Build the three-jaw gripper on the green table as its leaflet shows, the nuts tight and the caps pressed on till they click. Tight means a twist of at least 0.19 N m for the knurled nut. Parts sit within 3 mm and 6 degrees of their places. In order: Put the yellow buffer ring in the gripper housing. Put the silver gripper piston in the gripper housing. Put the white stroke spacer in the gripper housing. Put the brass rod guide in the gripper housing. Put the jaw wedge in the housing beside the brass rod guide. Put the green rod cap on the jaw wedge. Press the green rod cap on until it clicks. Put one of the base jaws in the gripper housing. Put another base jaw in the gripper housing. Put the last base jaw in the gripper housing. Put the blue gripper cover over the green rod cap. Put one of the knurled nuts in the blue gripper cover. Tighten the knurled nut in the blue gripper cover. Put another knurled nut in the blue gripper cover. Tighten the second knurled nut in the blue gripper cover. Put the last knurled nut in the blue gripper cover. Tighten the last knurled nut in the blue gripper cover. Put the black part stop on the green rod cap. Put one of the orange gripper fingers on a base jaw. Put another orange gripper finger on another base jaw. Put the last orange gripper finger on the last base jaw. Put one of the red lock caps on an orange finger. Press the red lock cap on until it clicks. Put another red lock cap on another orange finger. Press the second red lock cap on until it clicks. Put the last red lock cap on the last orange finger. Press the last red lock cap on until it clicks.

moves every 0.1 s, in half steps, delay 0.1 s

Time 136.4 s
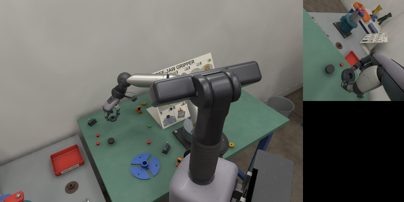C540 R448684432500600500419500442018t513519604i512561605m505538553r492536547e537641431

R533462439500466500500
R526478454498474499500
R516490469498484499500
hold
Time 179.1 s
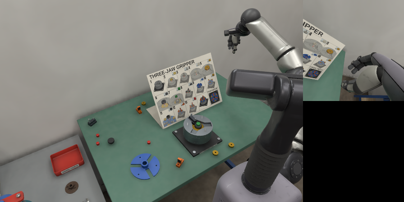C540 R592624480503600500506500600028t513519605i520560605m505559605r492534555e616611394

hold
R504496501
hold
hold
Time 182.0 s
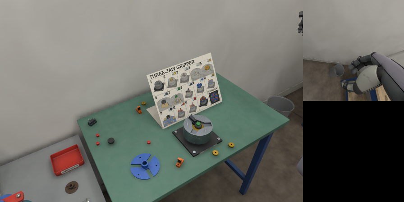C540 R687623510504600499521500598028t513519605i520560605m505559605r492534555e701610422

B500498502
R495496496 B499495506
B498491510
B498486515
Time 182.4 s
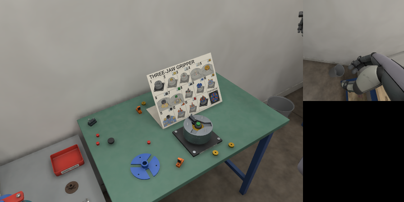C540 R685623511504600500519500598028t513519605i520560605m505559605r492534555e702610423

B497481520
B496477525
B496473530
B496469534
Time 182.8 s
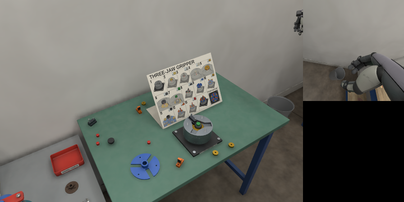C540 R682623516504600500512500599028t513519605i520560605m505559605r492534555e705610429

B495466538
B494462542
B494458547
B494454551
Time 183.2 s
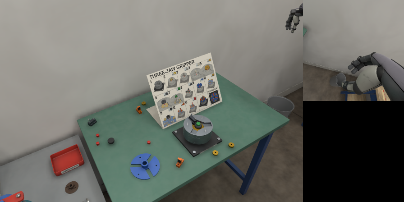C540 R675623524504600500499500600028t513519605i520560605m505559605r492534555e708610441

B494450554
B493447558
B493444561
B493442564
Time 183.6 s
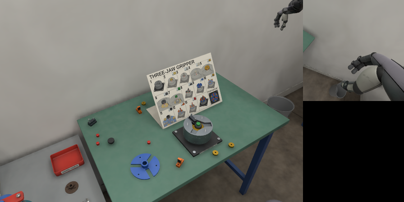C540 R664623534504600501482500598028t513519605i520560605m505559605r492534555e711610458

B493439568
B493436571
B493433573
B493432575
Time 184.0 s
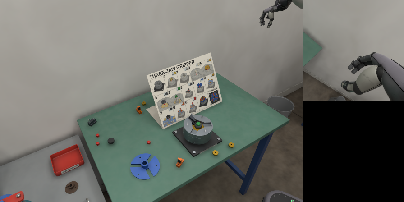C540 R648623542503600502462500592028t513519605i520560605m505559605r492534555e710610478

B492430577
B492428578
B492427580
B493426581
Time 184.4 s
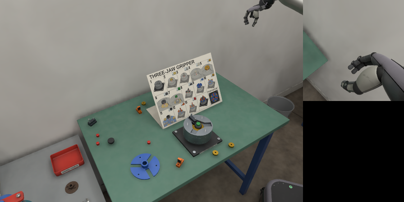C540 R629623548503600502441500581028t513519605i520560605m505559605r492534555e704610500

B492425583
B492424583
B492424583
B493424583
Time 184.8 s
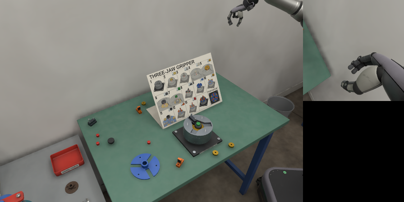C540 R608623550502600503423500564028t513519605i520560605m505559605r492534555e692610521

B493424584
B492425583
B492426582
B492426581
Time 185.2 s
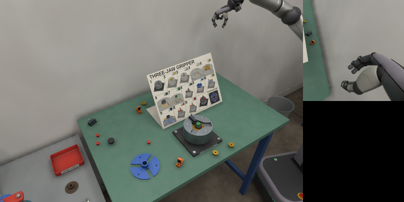C540 R586623545501600503410500543028t513519605i520560605m505559605r492534555e675610539

B493427580
B493429578
B493431576
B492433574
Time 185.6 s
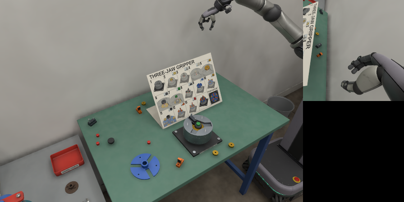C540 R568623537501600504402500521028t513519605i520560605m505559605r492534555e656610551

B492435572
B493437569
B493439567
B493442564
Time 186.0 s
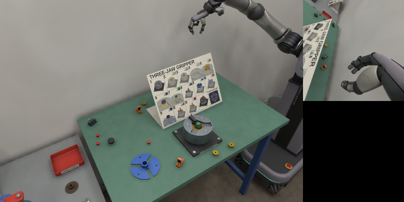C540 R554623525500600504400500500028t513519605i520560605m505559605r492534555e637610558

B493446560
B494449556
B494452553
B494455549
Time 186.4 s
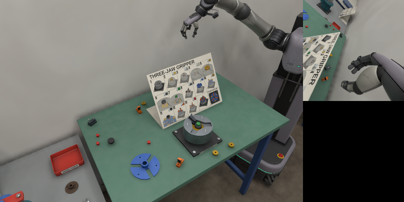C540 R544623514499600504402500482028t513519605i520560605m505559605r492534555e620610560

R501500498 B494459545
B495463541
B495467537
B496471532
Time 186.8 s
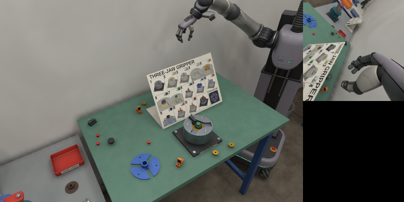C540 R538623505499600503405500470028t513519605i520560605m505559605r492534555e608610560

B496475528
B497479523
B497483518
B498488514
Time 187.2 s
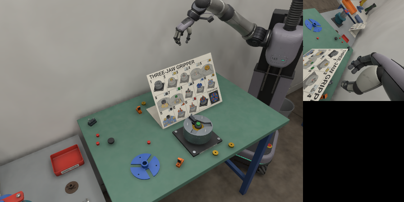C540 R535623499498600503407500463028t513519605i520560605m505559605r492534555e601610560

B499492509
hold
hold
hold
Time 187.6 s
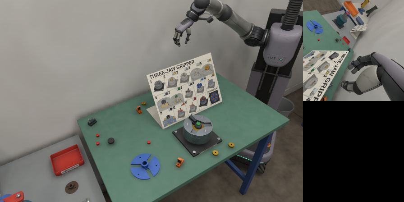C540 R534623498498600503408500462028t513519605i520560605m505559605r492534555e599610559

hold
Re506492500
Re514482499
Re522474495
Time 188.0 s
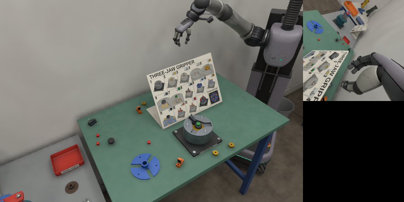C540 R534623498498600503408500462028t513519605i520560605m505559605r492534555e600609559

Re526470493
Re529470490
Re529472488
Re528474485
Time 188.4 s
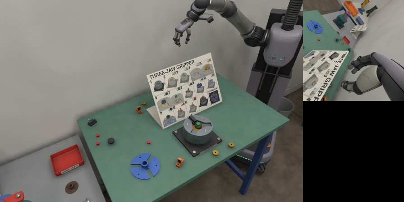C540 R534623498499600504408500462028t513519605i520560605m505559605r492534555e605604558

Re531474482
Re531476479
Re531478476
hold
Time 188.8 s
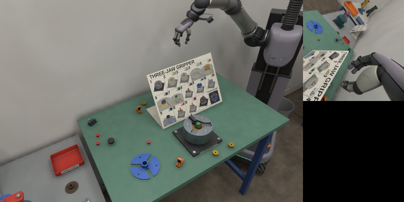C540 R534623498498600503408500462028t513519605i520560605m505559605r492534555e610600555

hold
hold
hold
hold
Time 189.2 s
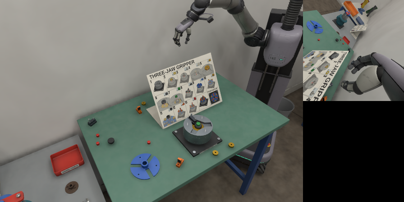C540 R534623498498600503408500462028t513519605i520560605m505559605r492534555e611599553

hold
R493508502502492501500
R478520505504484501500
R457546511507472504500
R443566515509464505500
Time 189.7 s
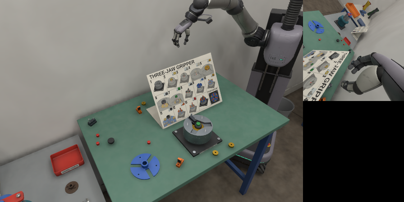C540 R531626498497600505411500455028t513519605i520560605m505559605r492534555e608602554

R435584516510460506500
R433588517509460508500
R435592518509460508500
R435590518508460509500
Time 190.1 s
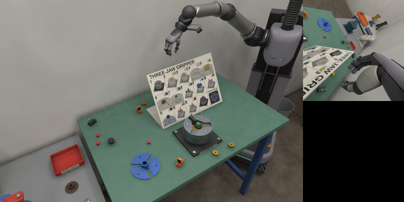C540 R520641501492599510423500436028t513519605i520560605m505559605r492534555e600610555

R436592520508462509500
R437592523509464511500
R441594524508466512500
R445598525508468512500
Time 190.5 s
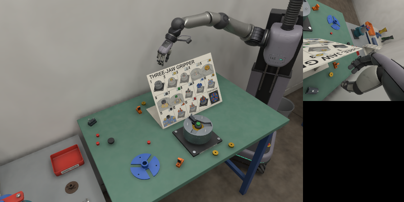C540 R509656504485598512439500421028t513519605i520560605m505559605r492534555e593623554

R454602527508470512500
R464604530508474512500
R477606530507476514500
R490608531507480514500
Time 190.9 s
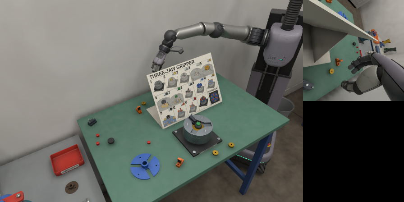C540 R501674509476596513452500412028t513519605i520560605m505559605r492534555e589633555

R501612530507484514500
R508612528505486512500
R512604523504490511500
R513594519504494508500
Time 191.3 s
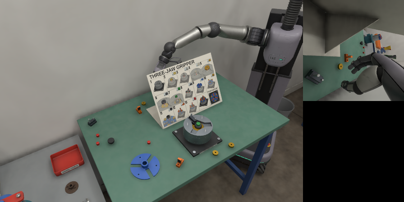C540 R501692514468594514460500408028t513519605i520560605m505559605r492534555e587636563

R511574512500496506500
R508556506500498503500
R505532504
hold
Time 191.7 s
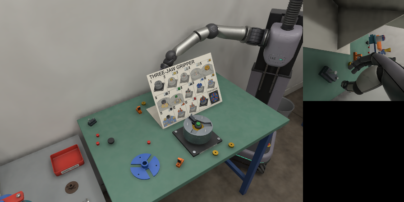C540 R501703515465593514462500408028t513519605i520560605m505559605r492534555e586639565

hold
hold
hold
R504510501500492500500
R507520501500484500500
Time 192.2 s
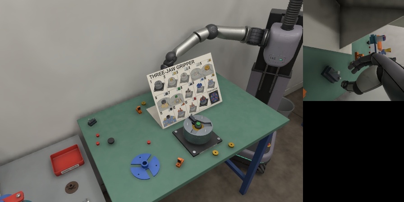C540 R502704515465593514462500407028t513519605i520560605m505559605r492534555e586640565

R507530504500478500500
R506534505500478500500
R505534504500484500500
R503530503
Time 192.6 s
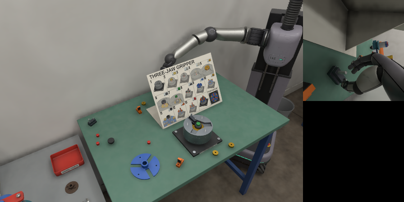C540 R502710516464593510473500404028t513519605i520560605m505559605r492534555e585645566

R504524501500496500500
R504520498
R504514498
R503510500
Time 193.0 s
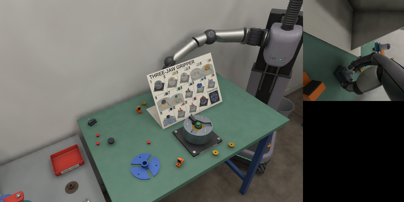C540 R502714516464593509475500403028t513519605i520560605m505559605r492534555e585648565

R503504500
hold
hold
Rt500504500i500495500m500496500
Rt500505500m500495500
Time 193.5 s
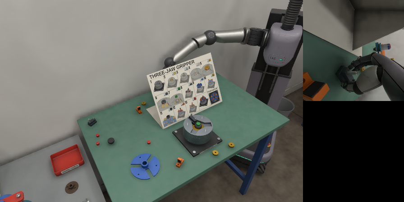C540 R502715515464593509475500403028t513519605i520560605m505559605r492534555e585649565

Rt500505500i499494500m500495500
Rt500505500i499494500m500495500
Rt500504500i500494500m500495500
Rt500504500i500494500m500494500
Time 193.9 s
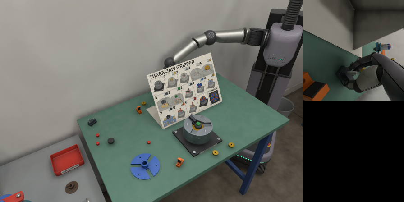C540 R502715515464593509475500403015t513525605i520552606m505553606r492534555e585649565

Rt500503499i500498499m500498499
Rt501512496i499495498m500495497r500500499
Rt502520492i498492496m499492495r500500497
Rt502521492i498490496m499491495
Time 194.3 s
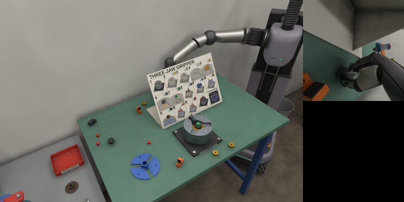C540 R502715515464593509475500403012t513526604i520551606m506551605r492534555e585649565

Ri498488496m499490496
R503492500r500500498
R503486500r500500498
R503476500i498488495r500500498
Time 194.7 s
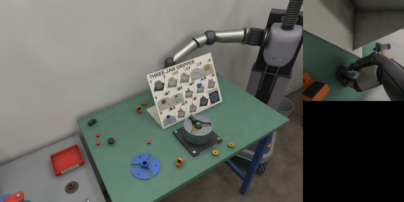C540 R502715515464593509475500403011t513527604i520551606m505551605r492534552e585648565

R503466500
R504462501m500490495r500500498
R504464501
R504474501
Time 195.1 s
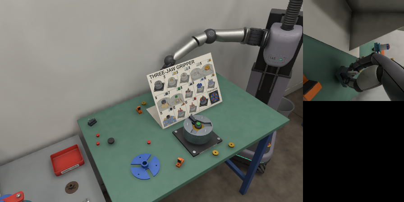C540 R502710515464593509475500403011t513527604i520551606m505551605r492534550e585645567

Rr500501498
R503492500
hold
hold
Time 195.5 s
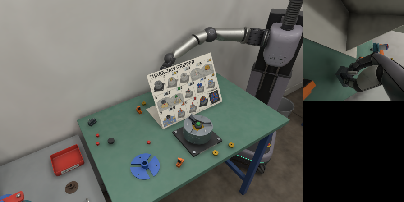C540 R502708515464593509475500403011t513527604i520551605m506551605r492535547e585645567

Rr500501499
hold
R503492500
R505476497
R509452492502502501500
R514418483502504501500
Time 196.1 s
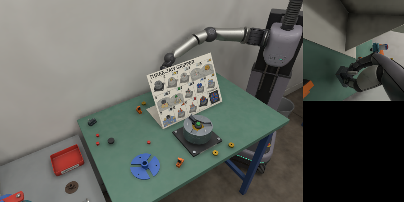C540 R502705515464593509475500403011t513527604i520551605m506551605r492536546e585643567

R518390479500506503500
R521372478499506502500
R521366481500506500500
R520364485500506500500
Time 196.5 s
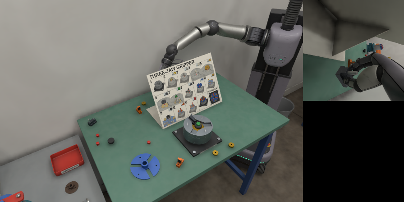C540 R505687511464593510472500404011t513527604i520551605m506551605r492536546e588632568

R519364487500506500500
R521364491500506500500
R522362492
R523362491502504501500
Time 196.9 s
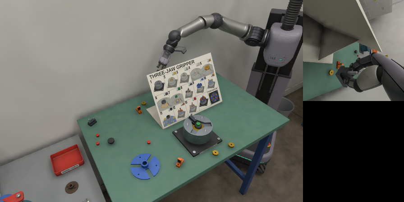C540 R508665510464593512469500405011t513527604i520551605m506551605r492536546e592622567

R526364488502504501500
R533370476
R542382459t504520493
R554406436500498500500
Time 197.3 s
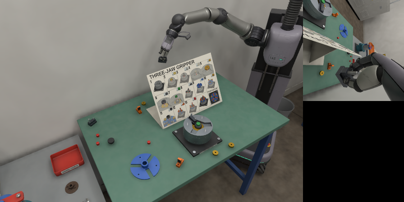C540 R512643506464592513467500406011t513527604i520551605m506551605r492536546e596615562

R564434415500496500500
R569468399500494500500e520482457
R573496391500492500500e519488461
R571518390500490500500e517492462
